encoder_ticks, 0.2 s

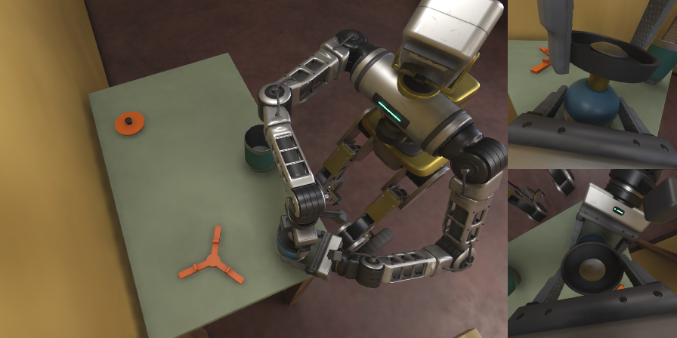R joints 92 -5 -83 65 -92 97 -86, 459 87 111, 0 -1 -100, 40 91 -1, 94. L joints 7 28 -13 111 -99 53 -49, 458 87 35, 46 -84 -28, -88 -48 0, 89. Torso joints 302. Base. Camera 711 265 961, -28 -41 -87, -82 57 0
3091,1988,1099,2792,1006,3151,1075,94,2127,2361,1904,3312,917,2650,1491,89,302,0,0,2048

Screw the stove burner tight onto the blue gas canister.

3090,1988,1101,2787,1011,3151,1378,84,2127,2361,1903,3312,916,2649,1491,79,302,0,0,2048
